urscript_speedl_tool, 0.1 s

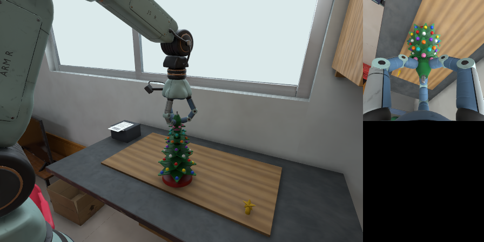R -15 245 614, -1 100 -1, 50 1 86, 24, tips 0 -20 131, 17 10 132, -17 10 132. Base. Camera 482, 0 36 93, 100 0 0

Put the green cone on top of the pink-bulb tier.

speedl(in_tool([0.000, 0.000, 0.000, 0.00, 0.00, 0.00]), a=5)
rq_move(215)
set_thumb([0.000, -0.020, 0.005])
set_index([0.030, 0.010, 0.010])
set_middle([-0.035, 0.015, 0.011])
set_base([0.000, 0.000, 0.00])
